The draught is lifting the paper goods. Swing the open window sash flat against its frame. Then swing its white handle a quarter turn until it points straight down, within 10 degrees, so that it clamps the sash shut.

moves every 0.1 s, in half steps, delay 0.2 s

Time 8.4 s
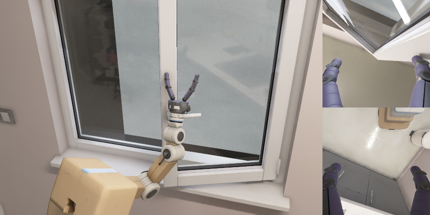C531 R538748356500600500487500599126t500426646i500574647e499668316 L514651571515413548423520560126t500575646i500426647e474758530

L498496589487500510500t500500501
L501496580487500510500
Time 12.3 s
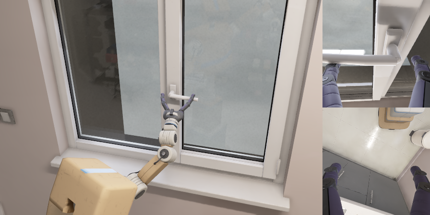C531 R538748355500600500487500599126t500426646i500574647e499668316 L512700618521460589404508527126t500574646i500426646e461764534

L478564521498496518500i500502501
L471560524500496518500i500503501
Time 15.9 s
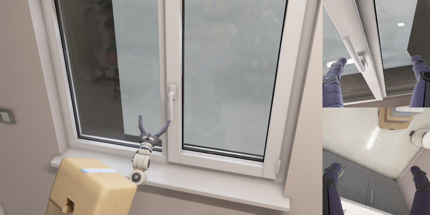C531 R538748356500600500487500599126t500426646i500574647e500668317 L485727610525464590403489523125t500574646i500432649e425779523

hold
L498496496
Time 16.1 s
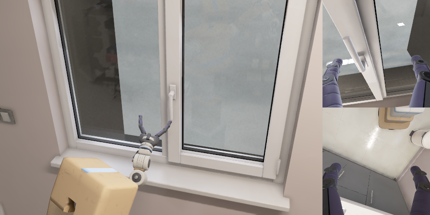C531 R538748356500600500487500599126t500426646i500574647e500668317 L485727610525464590403489523126t500574646i500427647e425779523

hold
L499494494
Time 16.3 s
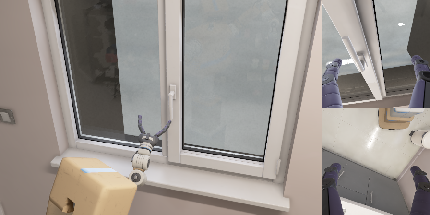C531 R537748356500600500487500599126t500426646i500574647e499668316 L484726609525464590403489523126t500574646i500427647e425779523

hold
hold
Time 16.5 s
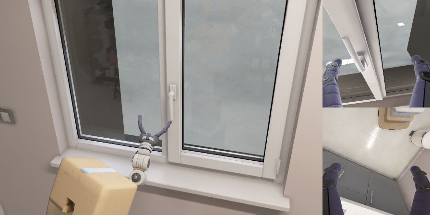C531 R538748356500600500487500599126t500426646i500574647e499668316 L484726609525464590403489522126t500574646i500427647e425779523

hold
hold
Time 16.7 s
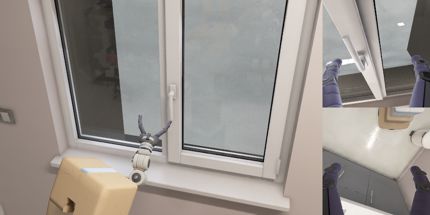C531 R538748356500600500487500599126t500426646i500574647e500668317 L484726609525464590403489522126t500574646i500427647e425779523

hold
hold
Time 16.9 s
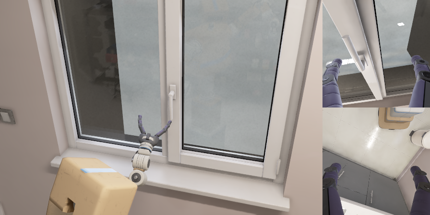C531 R538748356500600500487500599126t500426646i500574647e499668316 L484726609525464590403489522126t500574646i500427647e425779523

hold
hold
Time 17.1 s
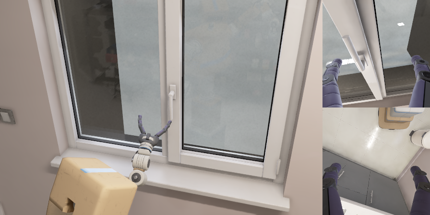C531 R538748356500600500487500599126t500426646i500574647e499668316 L484726609525464590403489522126t500574646i500427647e425779523

hold
hold
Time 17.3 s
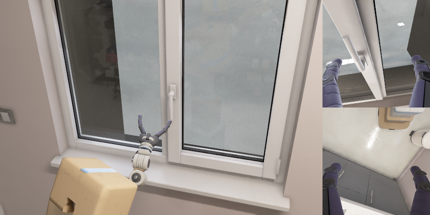C531 R538748356500600500487500599126t500426646i500574647e499668316 L484726609525464590403489523126t500574646i500427647e425779523

done
